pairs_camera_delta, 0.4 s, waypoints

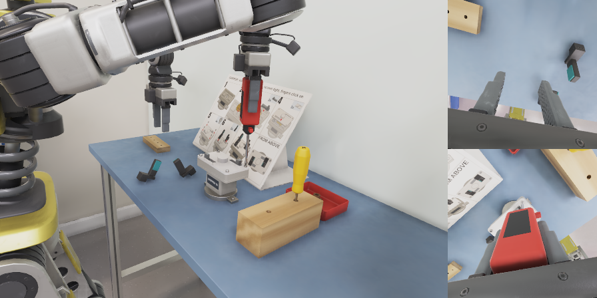R 62 -104 729, -5 94 35, 12 35 -93, 42. L -192 -72 952, -5 94 35, 59 31 -74, 46. Base. Camera 1256, 6 -94 -35

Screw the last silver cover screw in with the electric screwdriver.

R: position x=+0 y=+8 z=+3 rotation rx=-0.1 ry=-0.1 rz=+0.4 grip=-10 | L: position x=+1 y=+0 z=+0
